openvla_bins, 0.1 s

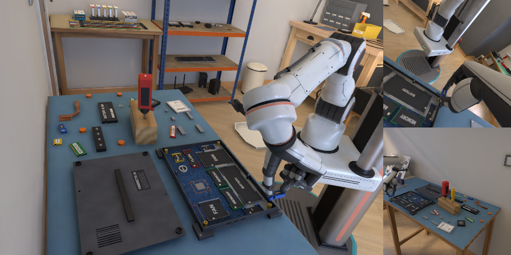R 219 156 696, -13 85 52, 91 -10 40, 10, tips 21 47 177, 22 94 178, 9 64 89, -14 61 80, -31 59 72. Base. Camera 1345, 13 -84 -52

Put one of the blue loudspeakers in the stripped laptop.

127 128 128 128 128 128 0 128 128 128 128 128 128 128 128 128 128 128 128 128 128 128 141 135 128
